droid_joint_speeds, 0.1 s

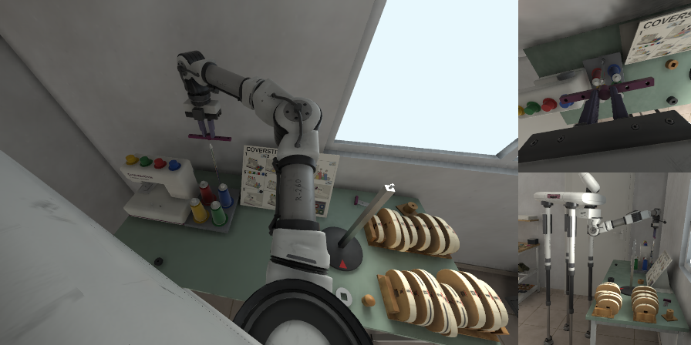R joints -15 110 -93 66 -70 96 63, 639 471 1118, -1 0 -100, 32 -95 0, 21. Torso joints 688. Base. Head 29 46. Camera 241 39 1481, 61 33 -72, 48 -88 0

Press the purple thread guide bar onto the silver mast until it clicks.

[-0.04, 0.00, -0.01, -0.09, 0.01, 0.03, 0.00, 0.92, 0.000, 0.000, 0.000, 0.00, 0.00, 0.00]
